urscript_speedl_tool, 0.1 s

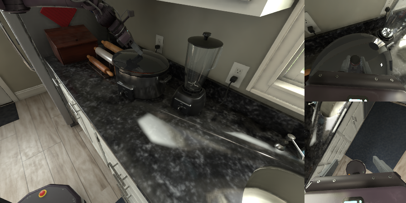R -397 46 -208, 43 90 7, -20 17 -97, 110. L -56 277 709, 65 74 16, 24 1 -97, 31. Camera 516, 2 66 75, 100 -4 0

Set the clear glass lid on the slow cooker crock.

speedl(in_tool([0.000, 0.000, 0.000, 0.00, 0.00, 0.00]), a=5) # right
rq_move(0) # right
speedl(in_tool([-0.016, 0.000, 0.017, 0.00, 0.00, 0.00]), a=5) # left
rq_move(255) # left
